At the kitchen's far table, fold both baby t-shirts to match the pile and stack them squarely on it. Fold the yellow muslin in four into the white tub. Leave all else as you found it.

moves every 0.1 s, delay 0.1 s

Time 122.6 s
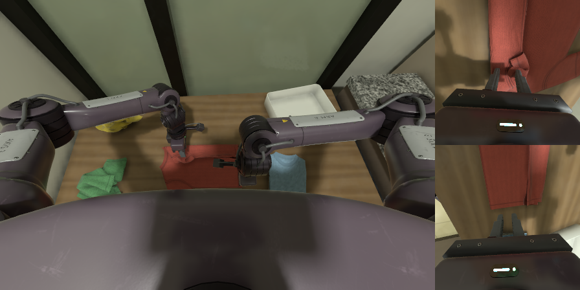C564 R519656297499598521497479598018e589576297 L460678325501599485503485401034e405579296 E500564

L500499500500500500500
hold
hold
hold
L500501499
L500503499
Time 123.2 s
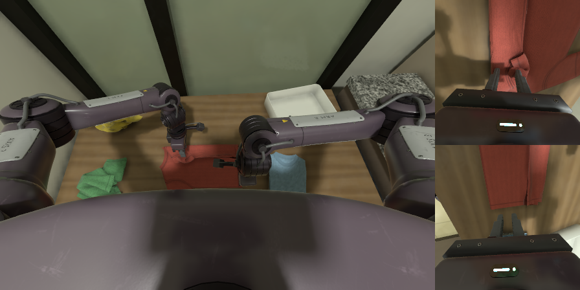C564 R519656297499598521497479598018e589576297 L460678325501599485502485401034e406579297 E500564

L500504498
L500504498
L500504499
L500504499
L500503498499499500500
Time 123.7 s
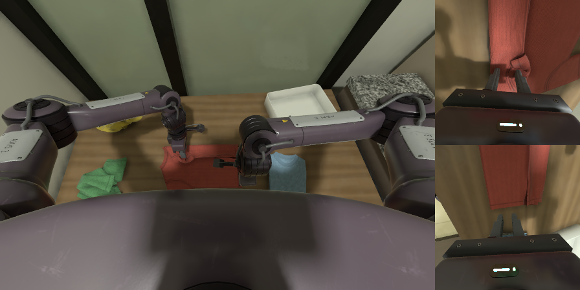C564 R519656297500598521497479598018e589576297 L460680325501599485502485401034e406580297 E500564

hold
hold
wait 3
L500501498500500501493
L500501497500500501490
L500501496
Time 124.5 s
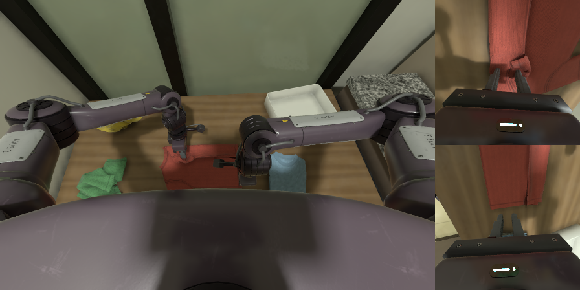C564 R519656297499598521497479598018e589576297 L460681325500599484504484401034e407580297 E500564

L499501495500500500490
L499501495
L500501495500500500490
L500501495500500500490
L500501496500500500490
